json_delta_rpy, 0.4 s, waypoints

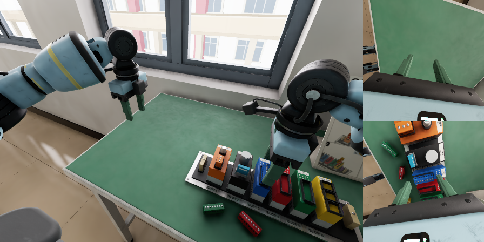R 517 -56 125, -1 2 -100, 100 -1 -1, 66. L 550 359 147, 1 0 -100, 100 -1 1, 53. Base. Camera 220 37 436, 73 34 -60, 42 -91 0

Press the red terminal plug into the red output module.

{"right": {"position": {"x": -27.5, "y": 3.5, "z": 27.0}, "rotation": {"roll": -0.3, "pitch": -0.2, "yaw": 17.1}, "grip": 0.67}, "left": {"position": {"x": -0.3, "y": -0.1, "z": 0.2}}}
